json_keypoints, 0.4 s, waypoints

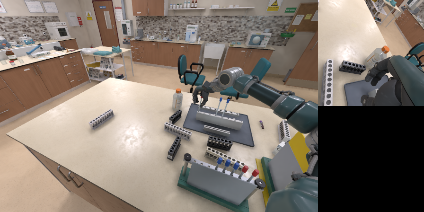R 527 -510 265, 6 2 -100, 100 -6 6, 26, tips 15 26 125, 24 67 126, 6 67 125, -10 40 66, -21 39 59. Base. Head -29 35. Camera 129 -49 654, 71 -39 -58, -48 -88 0
{"arm": {"points": [520.0, -512.4, 384.7, 504.2, -508.5, 263.6, 549.8, -511.0, 266.2], "thumb": [15.2, 26.3, 124.5], "index": [24.1, 67.2, 125.6], "middle": [6.3, 67.1, 125.1], "ring": [-9.8, 40.1, 66.1], "little": [-21.2, 39.2, 59.3]}, "base": [0.0, 0.0, 0.000], "head": [-0.499, 0.619]}

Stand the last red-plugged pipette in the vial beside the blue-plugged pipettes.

{"arm": {"points": [579.9, -586.7, 382.3, 567.1, -577.5, 261.1, 607.0, -600.1, 263.9], "thumb": [15.3, 26.2, 124.5], "index": [24.2, 67.2, 125.6], "middle": [6.3, 67.2, 125.1], "ring": [-9.9, 40.0, 66.2], "little": [-20.8, 39.1, 58.9]}, "base": [-0.1, -0.1, 0.000], "head": [-0.497, 0.617]}
